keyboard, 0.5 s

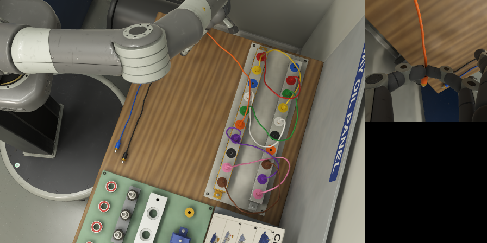R 67 1353 612, -17 98 -6, -79 -17 -58, 0, tips 0 -13 157, 30 95 176, 0 7 161, -30 97 175. Base. Camera 1408, 0 97 23, 100 0 0

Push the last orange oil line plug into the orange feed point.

> d5 r58 s90 k8 q2 l8 middle 0 -2 -1
